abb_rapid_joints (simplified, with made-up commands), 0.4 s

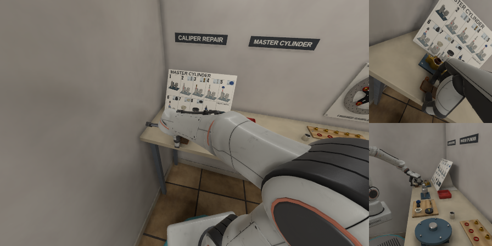R joints -19 -9 130 -57 47 65, 530 68 0, 3 -2 -100, 89 -46 3, 17, tips 24 39 155, 25 90 157, 9 64 89, -15 61 79, -31 59 73. Torso joints 335. Camera 24 141 561, 75 -14 -65, -18 -98 0
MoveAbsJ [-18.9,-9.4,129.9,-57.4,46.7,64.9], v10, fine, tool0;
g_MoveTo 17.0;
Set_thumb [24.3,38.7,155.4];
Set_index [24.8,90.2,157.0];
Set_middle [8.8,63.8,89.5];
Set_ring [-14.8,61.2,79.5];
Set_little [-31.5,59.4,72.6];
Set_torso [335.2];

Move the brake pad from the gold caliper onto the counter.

MoveAbsJ [-19.1,-9.5,129.9,-57.5,46.9,64.9], v10, fine, tool0;
g_MoveTo 18.2;
Set_thumb [24.2,37.7,155.3];
Set_index [24.8,91.2,157.0];
Set_middle [8.8,63.9,90.3];
Set_ring [-15.1,61.7,79.0];
Set_little [-30.8,59.4,72.6];
